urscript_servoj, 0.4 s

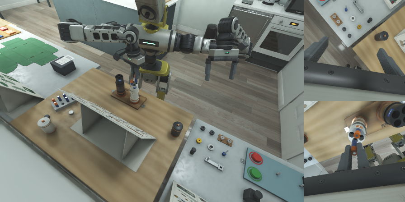R joints 109 25 -84 118 108 -89 -52, 318 -24 208, 7 10 -99, -54 -83 -12, 13. L joints 134 85 -89 127 -85 110 -121, 337 373 303, 45 16 -88, 34 -94 0, 110. Torso joints 379. Base. Camera 901 140 704, -65 -7 -75, -19 98 7
servoj([1.9056, 0.4411, -1.4584, 2.0678, 1.8858, -1.5528, -0.9115]) # right
rq_move(226) # right
servoj([2.3462, 1.4821, -1.5597, 2.2150, -1.4848, 1.9121, -2.1071]) # left
rq_move(0) # left
set_torso([0.379])
set_base([0.000, 0.000, 0.0000])

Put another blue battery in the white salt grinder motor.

servoj([1.8980, 0.4398, -1.4642, 2.0733, 1.8756, -1.5469, -0.9074]) # right
rq_move(237) # right
